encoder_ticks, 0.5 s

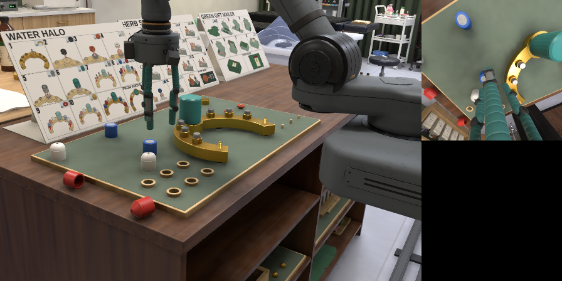R joints -27 26 32 95 -17 62 -32, 587 80 97, -1 0 -100, 28 -96 0, 57. Torso joints 704. Base. Camera -78 850 426, 52 -78 -35, -82 -56 4
1742,2341,2414,3132,1860,2753,1682,57,704,0,0,2048

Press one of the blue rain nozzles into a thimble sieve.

1716,2336,2447,3138,1877,2703,1725,57,704,0,0,2048
